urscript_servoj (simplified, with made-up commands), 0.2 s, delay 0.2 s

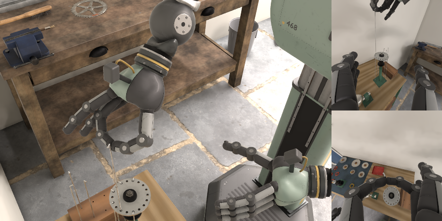R joints 123 7 -110 78 -51 -5 -123, 744 70 1307, 71 26 -65, 33 -94 -1, 0, tips 0 -10 129, 23 78 145, 0 5 131, -23 78 145. L joints -47 106 18 130 19 -3 172, 554 175 1193, 68 -70 -20, -71 -70 3, 126, tips 0 76 145, 23 -74 147, 0 -74 147, -23 -74 147. Torso joints 834. Base. Camera 867 410 1761, -40 -57 -72, -83 56 1
right: servoj([2.1441, 0.1301, -1.9283, 1.3566, -0.8881, -0.0790, -2.1532])
right: rq_move(255)
right: set_thumb([0.000, -0.010, 0.129])
right: set_index([0.023, 0.078, 0.145])
right: set_middle([0.000, 0.005, 0.131])
right: set_ring([-0.023, 0.078, 0.145])
left: servoj([-0.8175, 1.8551, 0.3180, 2.2726, 0.3330, -0.0483, 3.0048])
left: rq_move(0)
left: set_thumb([0.000, 0.076, 0.145])
left: set_index([0.023, -0.074, 0.147])
left: set_middle([0.000, -0.074, 0.147])
left: set_ring([-0.023, -0.074, 0.147])
set_torso([0.834])
set_base([0.000, 0.000, 0.0000])

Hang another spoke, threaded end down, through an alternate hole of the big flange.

right: servoj([2.1223, 0.1332, -1.9453, 1.3774, -0.8649, -0.1081, -2.1439])
right: set_thumb([0.000, -0.004, 0.125])
right: set_middle([0.000, -0.006, 0.124])
right: set_ring([-0.023, 0.078, 0.146])
left: servoj([-0.8190, 1.8565, 0.3187, 2.2717, 0.3343, -0.0485, 3.0054])
set_base([0.000, 0.000, 0.0004])
